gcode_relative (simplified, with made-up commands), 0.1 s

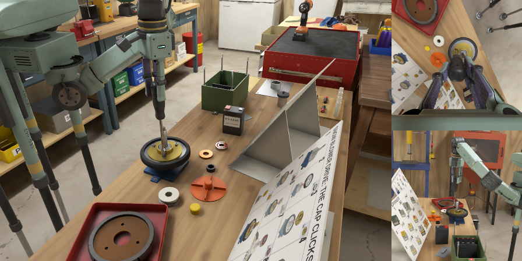R 613 -172 281, -2 0 -100, -69 73 1, 31. Base. Camera 856 -794 570, -20 83 -53, 98 22 -2

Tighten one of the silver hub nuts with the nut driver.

G91 G1 X-0.1 Y0.5 Z0.0 A0.0 B0.1 C-12.6 S22.0
